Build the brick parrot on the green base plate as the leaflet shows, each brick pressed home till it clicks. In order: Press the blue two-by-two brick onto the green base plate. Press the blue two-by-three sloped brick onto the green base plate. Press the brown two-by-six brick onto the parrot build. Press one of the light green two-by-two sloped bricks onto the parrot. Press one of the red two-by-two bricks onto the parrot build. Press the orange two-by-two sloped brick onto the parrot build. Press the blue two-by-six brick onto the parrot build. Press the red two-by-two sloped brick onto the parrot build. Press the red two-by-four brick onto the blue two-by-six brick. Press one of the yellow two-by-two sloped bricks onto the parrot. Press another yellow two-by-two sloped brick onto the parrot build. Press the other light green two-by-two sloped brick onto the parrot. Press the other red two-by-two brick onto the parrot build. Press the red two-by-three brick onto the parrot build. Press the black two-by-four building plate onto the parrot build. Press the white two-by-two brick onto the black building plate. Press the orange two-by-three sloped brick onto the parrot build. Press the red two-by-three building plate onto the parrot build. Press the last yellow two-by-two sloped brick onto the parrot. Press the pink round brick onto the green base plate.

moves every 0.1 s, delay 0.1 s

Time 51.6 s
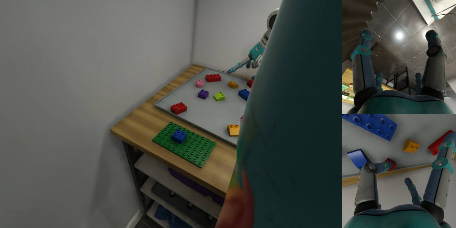C539 R575573405496594533471468590045t500470623i595500610m500529623r405500610e601515320 L425546123499600500553501585126t500573623i573500623m500427623r427500623e489495088 E442540

R509500491487461490500
R534503480490463489500
R544503477492467490500
R542503479494473491500
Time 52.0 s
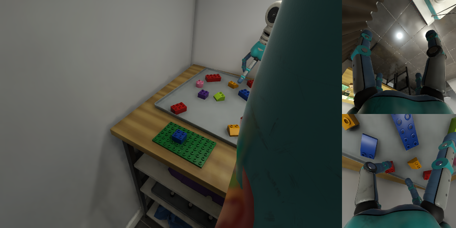C539 R585575398499599515425489565045t500470623i595500610m500529623r405500610e606506323 L425546123499600500553501585126t500573623i573500623m500427623r427500623e489495088 E442540

R534502483496478492500
R524501488498484494500
R516500492499489495500
R508500496
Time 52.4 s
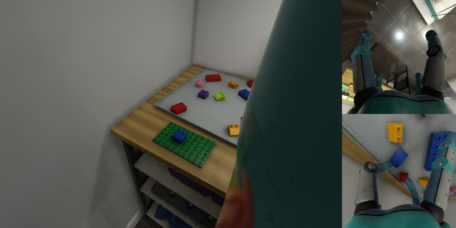C539 R596576393505599511410499544045t500470623i595500610m500529623r405500610e611502320 L425546123499600500553501585126t500573623i573500623m500427623r427500623e489495088 E442540

hold
R500499500500500500500
hold
R500500500
R501507500
R502514500
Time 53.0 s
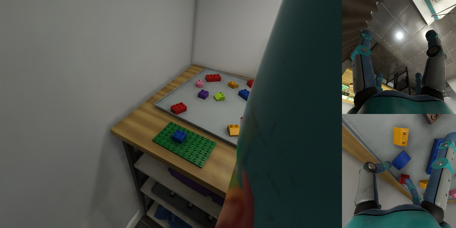C539 R597576392505599511410500543045t500470623i595500610m500529623r405500610e611502320 L425546123499600500553501585126t500573623i573500623m500427623r427500623e489495088 E442540

R502520500500500499500
R500522501
R500519500
R500512500
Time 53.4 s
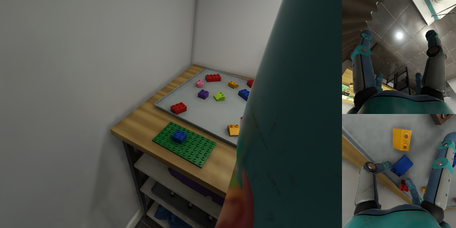C539 R598585392506599511410501543045t500470623i595500610m500529623r405500610e608507320 L425546123499600500553501585126t500573623i573500623m500427623r427500623e489495088 E442540

R500505500
R500501500
R500500500
hold
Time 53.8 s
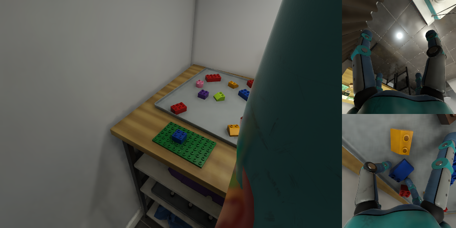C539 R598588392506599511410501543045t500470623i595500610m500529623r405500610e607508321 L426546123499600500553501585126t500573623i573500623m500427623r427500623e489495088 E442540

hold
hold
Rt500505500m500495500
hold
Rt500505500m500495500
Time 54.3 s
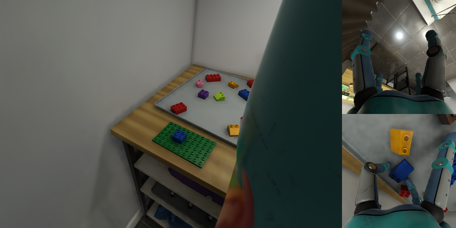C539 R598588392506599511410501543039t500474623i595500610m500526623r405500610e607508321 L425546123499600500553501585126t500573623i573500623m500427623r427500623e489495088 E442540

Rt500505500m500495500
Rt500505500m500495500
Rt500505500m500495500
Rt500505500m500495500
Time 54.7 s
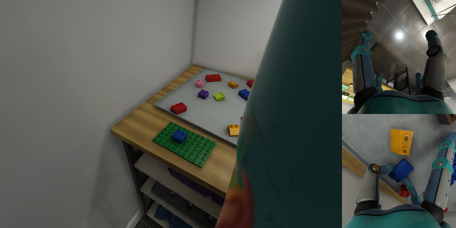C539 R598588392506599511410501543029t500479624i595500610m500522624r405500610e607508321 L425546123499600500553501585126t500573623i573500623m500427623r427500623e489495088 E442540

Rt500505498i501500499m500492497r499500499
Rt500514493i499500501m500479489r501500501
Rt500522486i496500503m500468478r504500503
R500494500t500524485i494500505m500467477r506500505
R500484500t500524485i494500504m500466477r506500504
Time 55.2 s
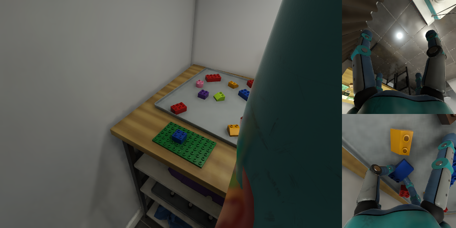C539 R598587392506599511410501543025t500481622i592500613m500520623r408500613e607507320 L425546123499600500553501585126t500573623i573500623m500427623r427500623e489495088 E442540

R500469500i495500504r505500504
R500454500t500523486i494500504r506500504
R492447496500504500500i494500504r506500504e515477495
R477449488499511500500i496500502r504500502e512482494
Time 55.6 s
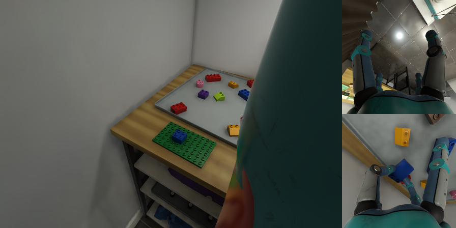C539 R597570392506599511411501545025t500481622i585500617m500520623r415500617e613499319 L425546123499600499553501585126t500573623i573500623m500427623r427500623e489495088 E442540

R462461479499519500500i497500502r503500502
R451479473499524500500i497500502r503500502
R444491470500528500500
R442495469500529500500
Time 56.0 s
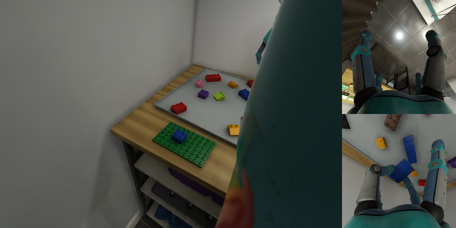C539 R577559381510599509430501572025t500481622i581500620m500520623r419500620e613499318 L425546123499600500553501585126t500573623i573500623m500427623r427500623e489495088 E442540

R441495468499530501500i500500499r500500499
R441494468499530501500
R441494469499529501500i499500500r501500500e477512522
R441494469500529500500i496500502r504500502e477495532
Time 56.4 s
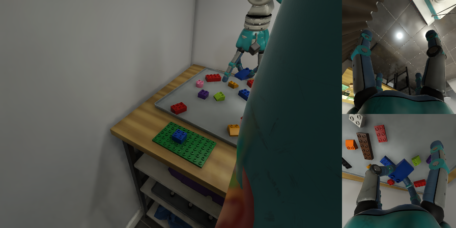C539 R552557367512599504466500594025t500481622i580500619m500520623r420500619e605507324 L425546123499600500553501585126t500573623i573500623m500427623r427500623e489495088 E442540

R442495469500530500500e474486538
R442497468499530500500e468487539
R442501468499530501500e461496535
R442504469499530501500e455505529
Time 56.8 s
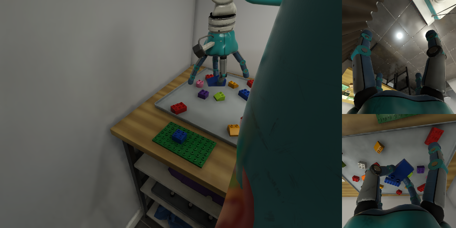C539 R527556353513599499509500600025t500481622i577500622m500520623r423500622e591503340 L426546123499600500553501585126t500573623i573500623m500427623r427500623e489495088 E442540

R443506469499529501500e451511523
R443509469500529501500e448515518
R451517473500526500500e454523506
R463530480500520500500e465529494
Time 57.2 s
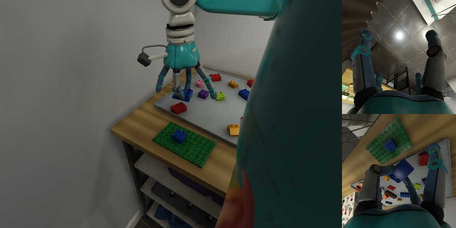C539 R504561341511599494548500588025t500481622i576500622m500520623r424500622e570510347 L426546123499600500553501585126t500573623i573500623m500427623r427500623e490495088 E442540

R478537488500512501500
R491536495
R499529499
R501521500
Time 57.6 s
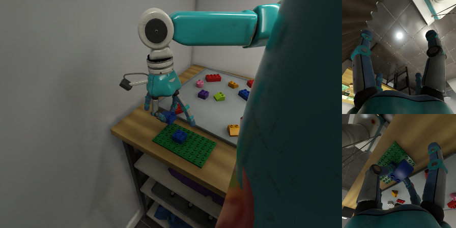C539 R498577337510599493557500582025t500481622i576500622m500520623r424500622e564518343 L426546123499600500553501585126t500573623i573500623m500427623r427500623e489495088 E442540

R500512500
R500505500
hold
R500499500
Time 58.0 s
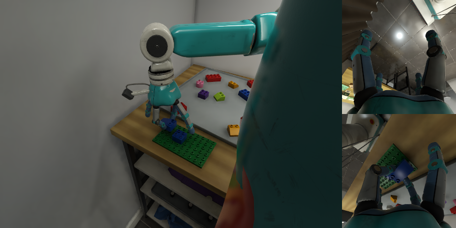C539 R498580337510599493557500582025t500481622i576500622m500520623r424500622e564520342 L426546123499600500553501585126t500573623i573500623m500427623r427500623e489495088 E442540

R500499500
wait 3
R501501499500499500500
R501503499
R501504499
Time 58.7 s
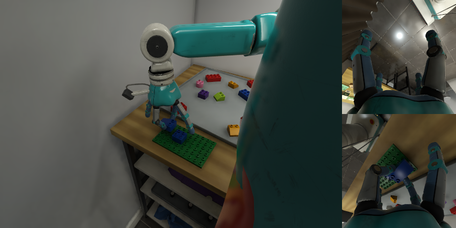C539 R498581337510599493556500583025t500481622i576500622m500520623r424500622e564520342 L426546123499600500553501585126t500573623i573500623m500427623r427500623e489495088 E442540

R500504500
R501505500
R501505500
R501504499
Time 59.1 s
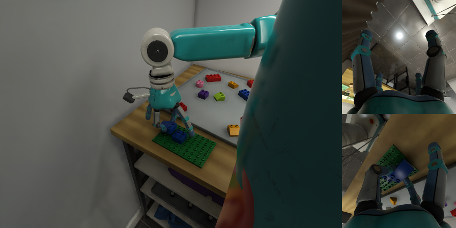C539 R498583337510599493556500583025t500481622i576500622m500520623r424500622e564521341 L426546123499600500553501585126t500573623i573500623m500427623r427500623e489495088 E442540

R501503499
R502503499
R502503499
R501503499
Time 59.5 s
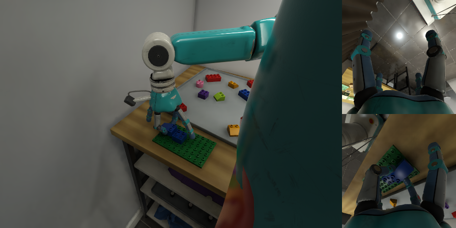C539 R499585337510599493556500583025t500481622i576500622m500520623r424500622e565521340 L426546123499600500553501585126t500573623i573500623m500427623r427500623e489495088 E442540

hold
R500501500
R500502500
R500503500
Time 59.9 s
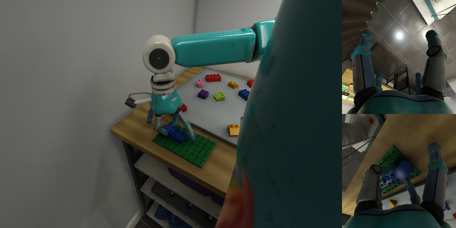C539 R499586337510599493556500583025t500481622i576500622m500520623r424500622e565522340 L426546123499600500553501585126t500573623i573500623m500427623r427500623e489495088 E442540

R500504500
R500505500
R500507500
R500509500
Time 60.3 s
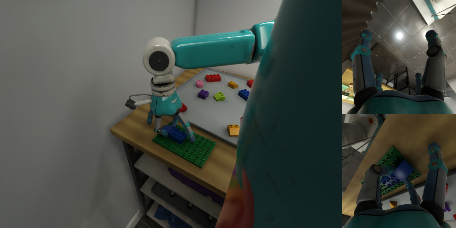C539 R498587337510599493556500583025t500482622i576500622m500520622r424500622e564522340 L425547123499600500553501585126t500573623i573500623m500427623r427500623e489495088 E442540

R500510500
R500511500
R501513500
R500500501
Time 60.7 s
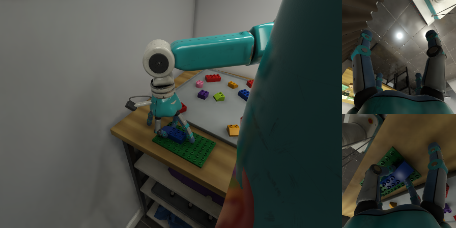C539 R498588337510599494556500583024t500483621i576500622m500521622r424500622e564523340 L425547123499600500553501585126t500573623i573500623m500427623r427500623e489495088 E442540

hold
R500501501
hold
hold
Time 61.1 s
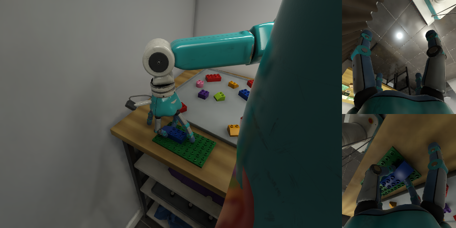C539 R498588337510599494556500583025t500482622i576500622m500520622r424500622e564522340 L426546123499600500553501585126t500573623i573500623m500427623r427500623e489495088 E442540

hold
R502500499t500517491i499500500m500475486r501500500
R503499499t500505498i499500500m500492497r501500500
R503498499t500499500i501500500m500501500r499500500
R502497500t500498500i501500500m500502500r499500500
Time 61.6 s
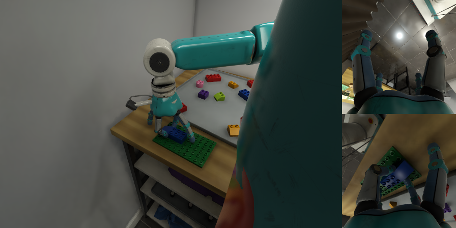C539 R499588337510599493556500583027t500481622i575500622m500521622r425500622e565522340 L426546123499600500553501585126t500573623i573500623m500427623r427500623e489495088 E442540

R500496500t500497500m500503500
R500494500t500496500i501500499m500504500r499500499
R499487500t500493500i510500494m500506500r490500494
R502479500500501500500t500494500i514500492r486500492
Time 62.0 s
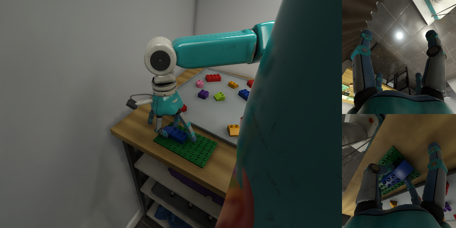C539 R499586336510599493556500583035t500477623i577500621m500525623r423500621e565521340 L426546123499600500553501585126t500573623i573500623m500427623r427500623e489495088 E442540

R517473503501508500500t500495500i513500492r486500492
R535472505501517500500i510500492r490500492
R552480507501524501500i505500496r495500496
R562488508502528502500r495500495
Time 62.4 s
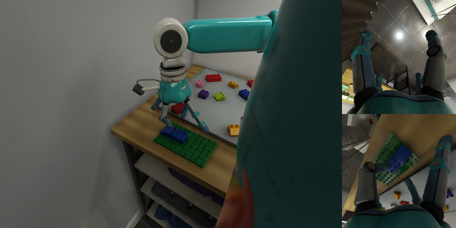C539 R509575338508599493569499572045t500471623i591500613m500529623r409500613e580514340 L426546123499600500553501585126t500573623i573500623m500427623r427500623e489495088 E442540

R566492509502529501500r495500495
R566492509502530501500i503500497r497500497
R566494509502530501500r498500498
R567496508503530500500i503500498
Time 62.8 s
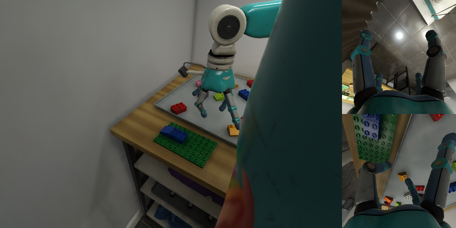C539 R537572342502600494593500536045t500470623i594500611m500529623r407500611e606500327 L426546123499600499553501585126t500573623i573500623m500427623r427500623e489495088 E442540

R567500508503530500500i502500498r498500498
R566503509503530500500i503500497r498500498e533496442
R562505509502528499500r498500498e521517436
R557507507502526499500r498500498e509527440
